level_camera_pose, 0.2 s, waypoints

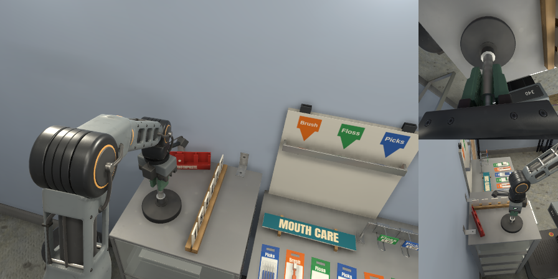R -123 689 620, 0 100 -1, 86 0 -50, 17. Camera 805, 2 64 77, 100 -3 0
R469672405500600499586500450017

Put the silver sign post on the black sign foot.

R469673405501600500553499415000
